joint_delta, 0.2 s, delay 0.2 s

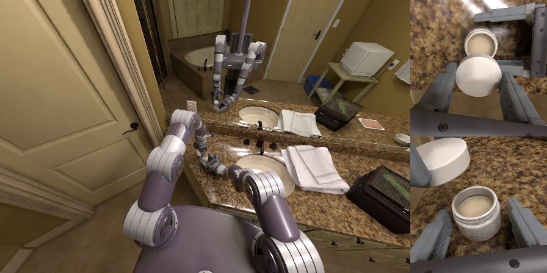R joints -24 78 57 22 -34 -49 -166, 547 127 894, 60 72 -35, 77 -64 0, 74. L joints -4 61 6 81 0 30 128, 538 154 979, 2 0 -100, -83 -55 -2, 57. Torso joints 889. Camera 21 17 1761, 64 13 -76, 21 -98 0

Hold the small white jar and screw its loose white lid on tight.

R496529479486508506501471 L496525498475500515607490
